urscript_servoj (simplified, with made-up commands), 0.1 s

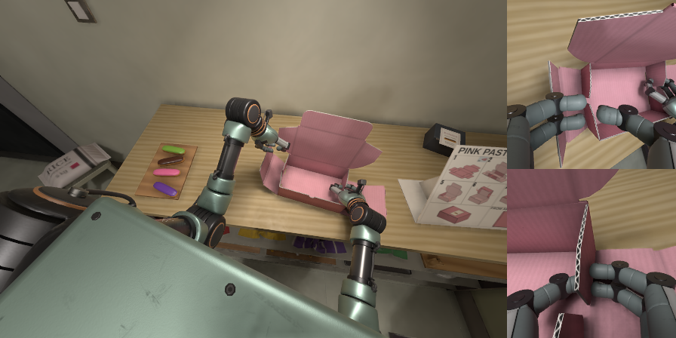R joints 2 -7 89 12 -39 73, 611 -143 18, 78 21 -59, 19 -98 -9, 0, tips 0 -10 129, 12 6 129, -12 6 131. L joints 19 -4 108 17 -104 97, 559 137 169, 37 -35 -86, -8 -93 35, 10, tips 0 14 127, 12 -13 128, -12 -14 128. Torso joints 766. Base. Camera 116 29 696, 52 23 -82, 41 -91 0
right: servoj([0.0354, -0.1292, 1.5538, 0.2056, -0.6882, 1.2675])
right: rq_move(255)
right: set_thumb([0.000, -0.010, 0.129])
right: set_index([0.012, 0.006, 0.129])
right: set_middle([-0.012, 0.006, 0.131])
left: servoj([0.3339, -0.0754, 1.8890, 0.2911, -1.8093, 1.7011])
left: rq_move(235)
left: set_thumb([0.000, 0.014, 0.127])
left: set_index([0.012, -0.013, 0.128])
left: set_middle([-0.012, -0.014, 0.128])
set_torso([0.766])
set_base([0.000, 0.000, 0.0000])

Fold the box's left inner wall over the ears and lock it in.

right: servoj([0.0293, -0.1295, 1.5167, 0.2311, -0.6313, 1.2376])
right: set_thumb([0.000, 0.002, 0.122])
right: set_index([0.012, -0.003, 0.126])
right: set_middle([-0.012, -0.004, 0.124])
left: servoj([0.3389, -0.0748, 1.8820, 0.2923, -1.8099, 1.7018])
left: rq_move(215)
left: set_thumb([0.000, 0.019, 0.129])
left: set_index([0.012, -0.018, 0.131])
left: set_middle([-0.012, -0.018, 0.131])
set_base([0.000, 0.000, -0.0001])
